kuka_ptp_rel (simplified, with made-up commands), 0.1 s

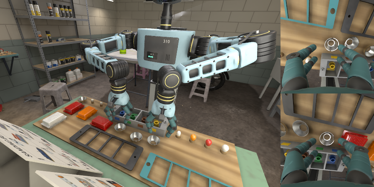R joints 81 22 -89 88 -98 88 -36, 481 -43 89, 0 -1 -100, 23 -97 1, 53, tips 19 -35 131, 19 34 131, -19 34 131, -19 -34 131. L joints 104 38 -116 102 -83 70 -20, 475 146 96, 2 -2 -100, 17 -98 3, 53, tips 19 34 131, 19 -35 131, -19 -35 131, -19 35 131. Torso joints 731. Base. Camera 878 236 464, -81 -37 -47, -43 90 4

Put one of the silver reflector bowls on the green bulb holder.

R: GRIP(53.0)
L: PTP_REL {A1 0.11, A2 -0.09, A3 -0.67, A4 -0.17, A5 0.10, A6 -0.60, A7 -0.23}
L: GRIP(52.9)
